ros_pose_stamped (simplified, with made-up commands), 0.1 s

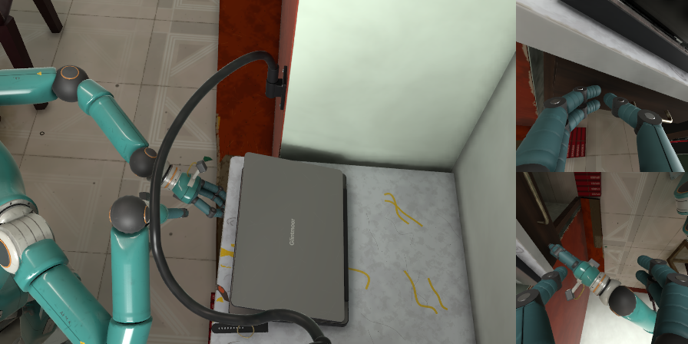R 374 -341 800, 41 29 -86, -76 64 -14, 98, tips 0 -58 146, 12 57 147, -12 56 147. L 541 -382 691, 45 -78 -43, -68 -61 40, 4, tips 0 11 146, 12 -10 146, -12 -10 147. Camera 44 -980 2032, 39 39 -83, 75 -66 4
right_pose: {position: {x: 0.3740, y: -0.3409, z: 0.8003}, orientation: {x: -0.422, y: 0.868, z: 0.045, w: 0.256}}
right_gripper: {position: 0.0976}
right_thumb: {thumb_x: 0.0000, thumb_y: -0.0581, thumb_z: 0.1456}
right_index: {index_x: 0.0115, index_y: 0.0569, index_z: 0.1470}
right_middle: {middle_x: -0.0115, middle_y: 0.0563, middle_z: 0.1466}
left_pose: {position: {x: 0.5407, y: -0.3819, z: 0.6909}, orientation: {x: 0.809, y: -0.247, z: 0.388, w: 0.367}}
left_gripper: {position: 0.0037}
left_thumb: {thumb_x: 0.0000, thumb_y: 0.0109, thumb_z: 0.1456}
left_index: {index_x: 0.0115, index_y: -0.0098, index_z: 0.1463}
left_middle: {middle_x: -0.0115, middle_y: -0.0100, middle_z: 0.1466}

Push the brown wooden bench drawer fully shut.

right_pose: {position: {x: 0.3742, y: -0.3415, z: 0.7998}, orientation: {x: -0.422, y: 0.868, z: 0.045, w: 0.256}}
right_gripper: {position: 0.0978}
right_thumb: {thumb_x: 0.0000, thumb_y: -0.0583, thumb_z: 0.1455}
right_index: {index_x: 0.0115, index_y: 0.0573, index_z: 0.1469}
right_middle: {middle_x: -0.0115, middle_y: 0.0559, middle_z: 0.1466}
left_pose: {position: {x: 0.5437, y: -0.3852, z: 0.6928}, orientation: {x: 0.807, y: -0.248, z: 0.389, w: 0.368}}
left_gripper: {position: 0.0038}
left_thumb: {thumb_x: 0.0000, thumb_y: 0.0109, thumb_z: 0.1460}
left_index: {index_x: 0.0115, index_y: -0.0106, index_z: 0.1477}
left_middle: {middle_x: -0.0115, middle_y: -0.0094, middle_z: 0.1469}
